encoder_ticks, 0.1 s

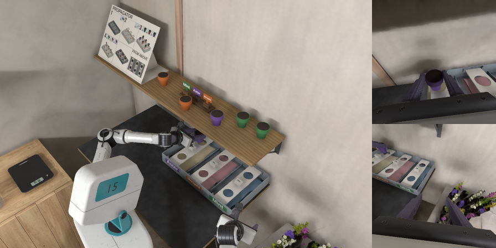R joints 140 70 -102 116 -78 73 28, 483 -251 1058, 65 27 -71, 38 -92 0, 77. L joints 106 54 -93 103 -136 65 68, 678 301 1004, 89 13 -43, 14 -99 0, 57. Torso joints 193. Base. Camera -77 -660 2153, 43 61 -66, 82 -57 -1
3646,2840,888,3372,1157,2880,2367,77,3258,2666,987,3225,502,2788,2819,57,193,0,0,2048

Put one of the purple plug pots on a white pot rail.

3645,2840,887,3373,1156,2879,2367,77,3264,2641,972,3207,497,2784,2834,52,194,0,0,2048
